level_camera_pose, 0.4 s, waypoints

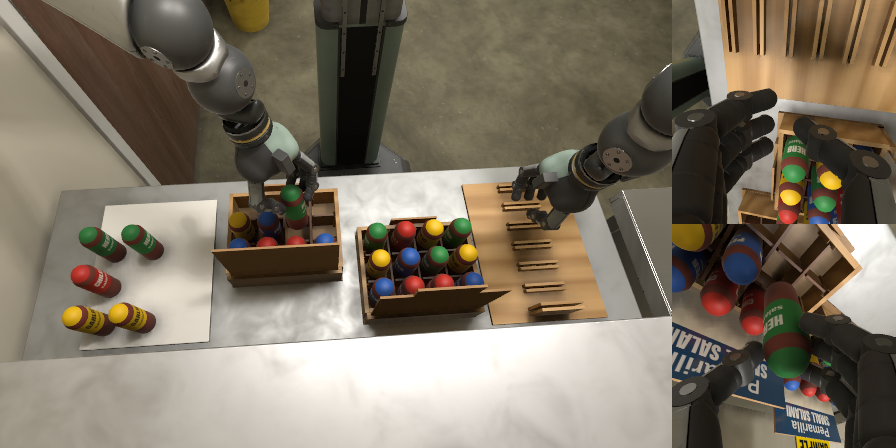R -69 568 292, 25 96 -15, 66 -5 75, 35, tips 0 -24 145, 23 21 145, 0 28 147, -23 19 145. L 348 598 295, -1 99 15, 5 16 -99, 15, tips 0 17 145, 23 -15 146, 0 -15 146, -23 -15 146. Base. Camera 769, 1 92 39, 100 -1 0
R483642323525596485566495575035t500500500i500500500m500500500r500500500 L587649324499599515505516401015t500500500i500500500m500500500r500500500 B500500500

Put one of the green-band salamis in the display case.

R483650323525596485566495575020t500503499i500501501m500493498r500501501 L587650324499599515505516401015
